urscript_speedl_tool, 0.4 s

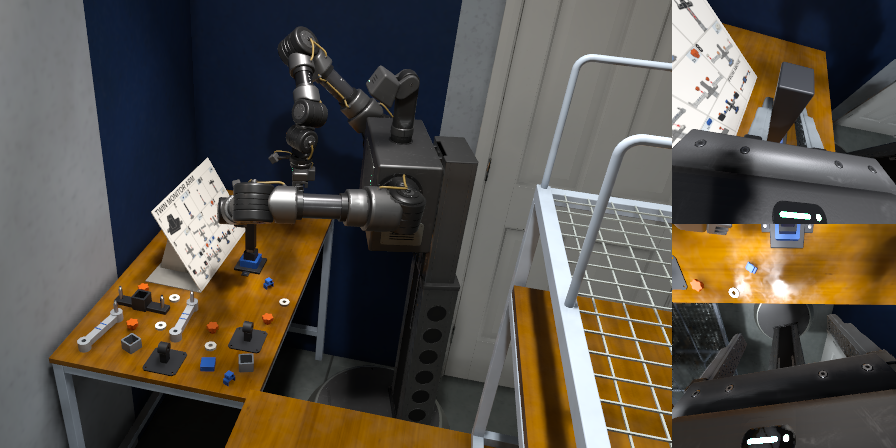R -48 931 1730, 0 100 0, -5 0 100, 110. L -203 1009 1764, 17 50 85, 98 0 -19, 30. Base. Camera 2013, 4 50 86, 100 -7 0

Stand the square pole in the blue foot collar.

speedl(in_tool([0.000, 0.000, 0.000, 0.00, 0.00, 0.00]), a=5) # right
rq_move(0) # right
speedl(in_tool([-0.016, 0.001, 0.010, 0.00, 0.00, 0.00]), a=5) # left
rq_move(255) # left
set_base([0.000, 0.000, 0.000])
